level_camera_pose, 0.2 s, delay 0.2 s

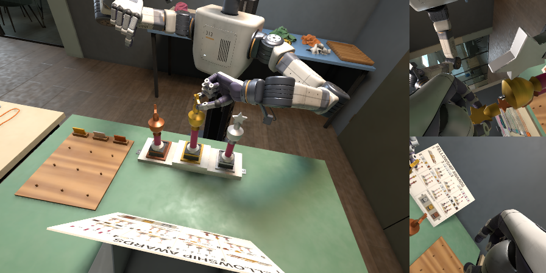R -206 246 640, -21 92 -35, 17 -31 -93, 22, tips 15 21 124, 15 73 126, 6 43 74, -10 40 66, -21 39 59. L 23 335 493, -89 42 -18, 20 0 -98, 11, tips 18 -29 124, 15 -65 125, 6 -45 66, -10 -41 59, -21 -41 53. Base. Camera 1417, 8 69 72, 99 -12 0
R449561410479592465517469407022t500500500i500500500m500500500r500500500l500500500 L506584373411542482520500402011t500500500i500500500m500500500r500500500l500500500 B500500500

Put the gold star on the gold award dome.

R449562410479592466517469407022t500499500 L506584376408535481520499402000t498496500i500505499m500500501
